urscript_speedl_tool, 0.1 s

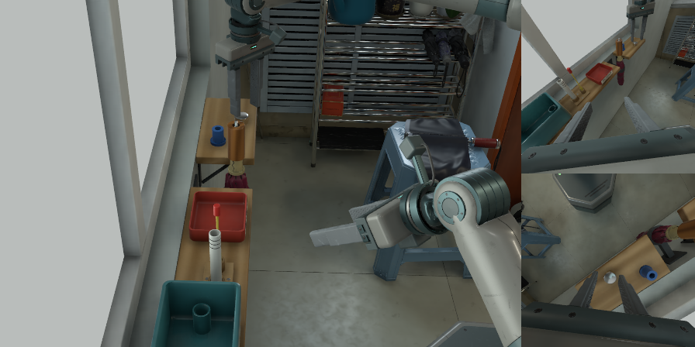R -21 787 1270, 0 100 0, -73 0 -69, 48. L 132 689 765, -51 66 54, 75 4 66, 77. Camera 831, 1 61 79, 100 -2 0

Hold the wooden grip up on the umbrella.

speedl(in_tool([0.117, -0.140, -0.117, 0.00, 0.00, 0.00]), a=5) # right
rq_move(158) # right
speedl(in_tool([0.143, 0.075, 0.164, 0.08, 0.12, -0.06]), a=5) # left
rq_move(140) # left
